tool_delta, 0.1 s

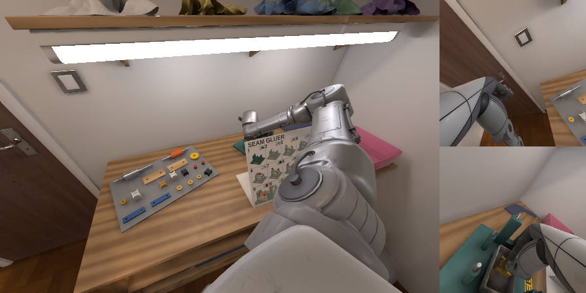R 250 594 735, 6 100 4, 86 -7 50, 0, tips 17 41 134, 17 61 135, 7 47 80, -11 43 72. L -510 216 225, 0 100 0, 70 0 -72, 104, tips 9 10 133, 25 -112 135, 6 -113 135, -11 -113 131. Base. Head -44 41. Camera 654, 0 66 75, 100 0 0

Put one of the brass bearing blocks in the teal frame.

R499499504t500500500i500500500m500500500r500500500 L500500500500500500500 B500500500
